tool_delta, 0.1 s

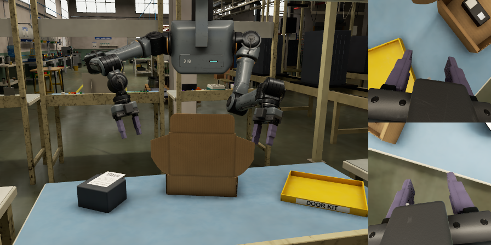R -210 336 1231, 26 94 -23, -80 7 -60, 56. L 285 337 1127, -24 89 -38, -58 19 79, 56. Base. Camera 513, 0 23 97, 100 0 0

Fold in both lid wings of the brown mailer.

R552512505510508469500 L525470500493503530500 B500500500
